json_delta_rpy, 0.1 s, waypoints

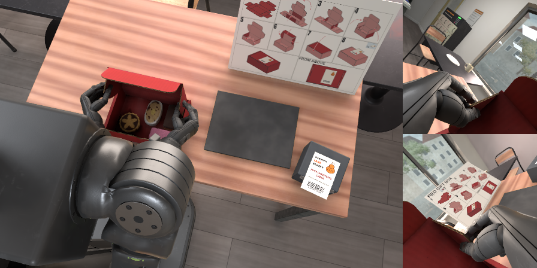R 354 -153 951, 90 39 -20, 38 -92 -10, 0, tips 14 32 104, 18 43 105, 7 45 104, -8 33 49, -18 34 44. L 358 61 968, 91 -40 -9, -39 -92 4, 0, tips 13 -32 104, 18 -43 105, 3 -44 104, -10 -43 103, -23 -51 92. Base. Camera 25 -288 1812, 29 7 -95, 22 -98 -1

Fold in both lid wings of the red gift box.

{"right": {"position": {"x": 0.9, "y": 12.9, "z": -0.6}, "rotation": {"roll": 4.0, "pitch": 0.5, "yaw": -1.0}, "thumb": {"thumb_x": 2.1, "thumb_y": 18.5, "thumb_z": -8.3}, "index": {"index_x": -1.6, "index_y": -10.0, "index_z": -4.3}, "middle": {"middle_x": -2.6, "middle_y": -10.1, "middle_z": -5.1}, "ring": {"ring_x": 0.0, "ring_y": 0.0, "ring_z": -0.7}, "little": {"little_x": 0.1, "little_y": 0.5, "little_z": -0.7}}, "left": {"position": {"x": -0.2, "y": -11.0, "z": -1.0}, "rotation": {"roll": -2.9, "pitch": 0.9, "yaw": 1.0}, "thumb": {"thumb_x": 1.6, "thumb_y": -18.4, "thumb_z": -7.9}, "index": {"index_x": -1.6, "index_y": 10.2, "index_z": -3.9}, "middle": {"middle_x": 0.2, "middle_y": 5.3, "middle_z": -2.3}, "ring": {"ring_x": 0.7, "ring_y": 6.4, "ring_z": -2.7}, "little": {"little_x": -0.5, "little_y": -1.2, "little_z": 0.0}}, "base": {"forward": 0.3, "left": -0.2, "turn_left": 0.0}}
